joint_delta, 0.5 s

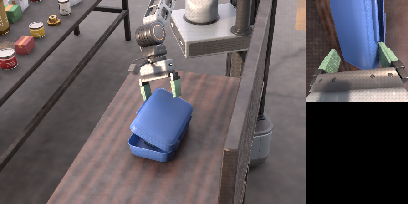R joints -59 53 61 30 42 -12, 360 609 121, -5 54 -84, 78 -50 -38, 94. Torso joints 366. Camera 568 1727 923, -13 -80 -59, -98 19 -4

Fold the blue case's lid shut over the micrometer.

R538542477516500447499
